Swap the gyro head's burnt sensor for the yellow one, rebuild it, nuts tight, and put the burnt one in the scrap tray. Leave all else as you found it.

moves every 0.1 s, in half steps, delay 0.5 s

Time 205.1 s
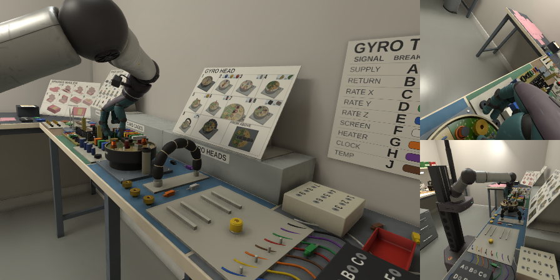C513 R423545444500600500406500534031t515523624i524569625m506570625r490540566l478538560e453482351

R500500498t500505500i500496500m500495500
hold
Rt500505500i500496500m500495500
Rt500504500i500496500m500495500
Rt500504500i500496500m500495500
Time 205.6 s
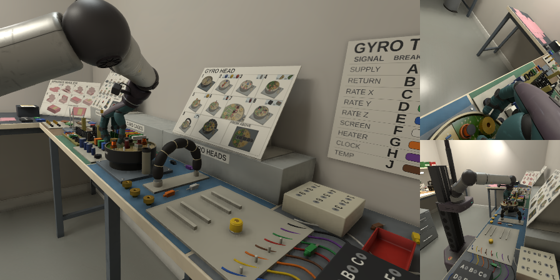C513 R423549444500600500406500533031t515523624i524569625m506570625r490540566l478538560e454484352

Rt500499500i500496500m500500499
Ri500496500m500501499
Rt500504499i499500500m500497499
Rt501511498i499497499m500494499r500500498l501501499
Rt501512497m500493498r500500497l501501497
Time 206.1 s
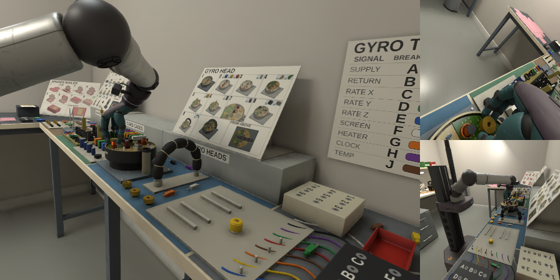C513 R423549444500600500406500533021t515528624i524565625m506564626r490540566l478538560e454484352

Rt501512497i499495498m500493498r500500497
Rt501513497i499494498m500493497r500500497l501500497
Rm500492497r500500497
Rr500500497l500500498
Rt501513496r500500497l500500498
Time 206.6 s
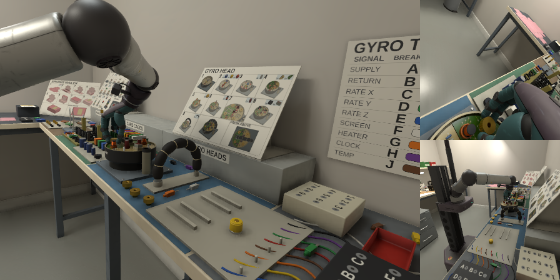C513 R423549444500600500406500533018t515529624i524562625m506563625r490540566l479539559e454484352

hold
Rr500501497l500501498
R498492498
R500484498
R500480498i499495499m499492497r499501499l500501499
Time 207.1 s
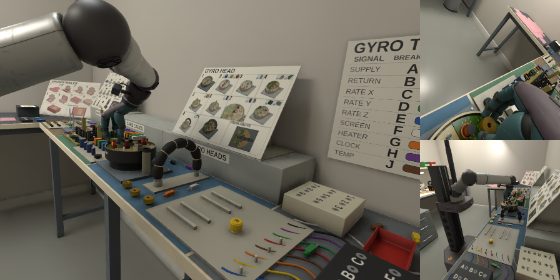C513 R423549444500600500406500533017t515530625i524561625m507563625r490540560l479539555e454484352

R500476498e498496500
R500464496e496490496
R508450488500506498500t500513497r500501499l500501499e493480480
R537446455500530498500t500513496
R566452418500558500500r500502499
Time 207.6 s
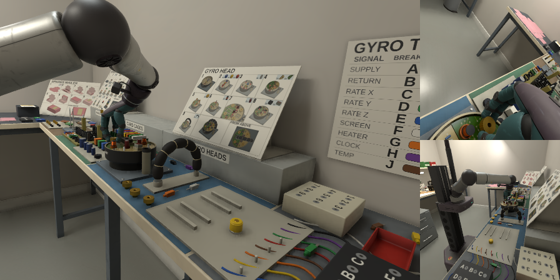C513 R423548444500600500406500533017t515530624i524561625m507563625r490541557l479540552e453484351

R591462389500580500500t501514496
R598466377500586502500i499494498m500491496
R600468375500588500500t501516496m500490496e431438336
R602468375500588500500t501517495i499493498
R600472377500590500500
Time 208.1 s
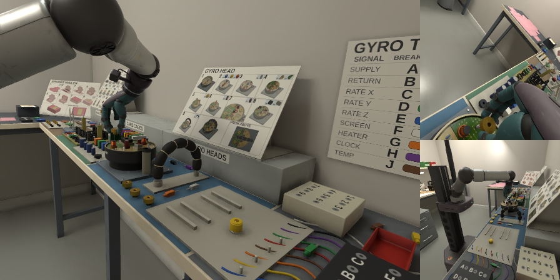C513 R426539441501600500409501542017t515530624i524561625m506563625r490542556l478542551e452480347

R602480375500590500500
R602494375500590500500
R602508375498586500500
R601528379498578500500
R599544381498566498500
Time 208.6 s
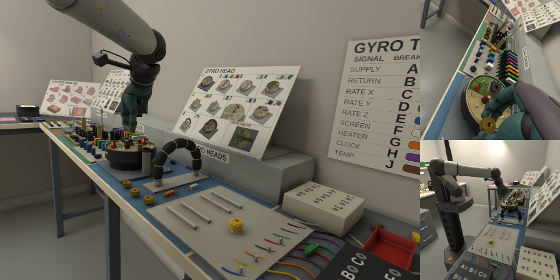C513 R448532414500600500454500589017t515530624i524561625m506563625r490543556l478542551e441466311

R597554381500542498500
R597558381e516550445
R597560383e534572437
R597560383e538580443
R595560383e535580451
